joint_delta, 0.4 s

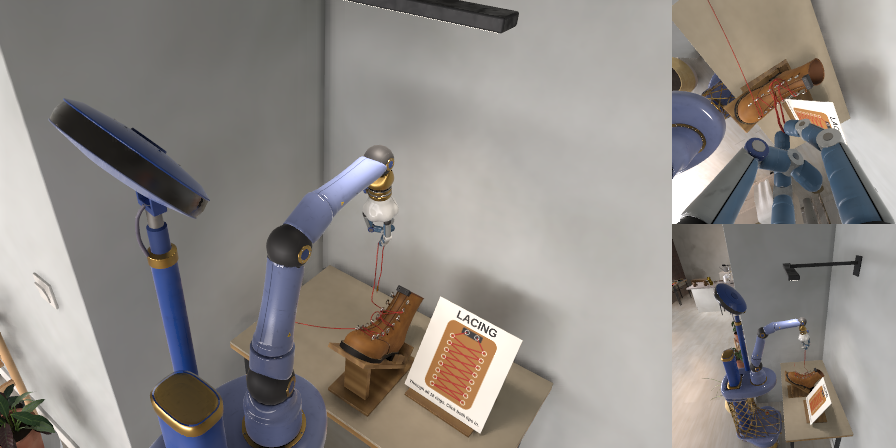R joints -17 10 -19 73 1 91 59, 499 2 1295, 11 -4 -99, 49 -87 9, 12, tips 0 27 98, 8 4 147, -6 1 145. Torso joints 583. Base. Camera -517 -618 2174, 65 50 -57, 62 -79 2

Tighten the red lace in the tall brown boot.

R539485525459495504147488t500501501i495498497m503501499
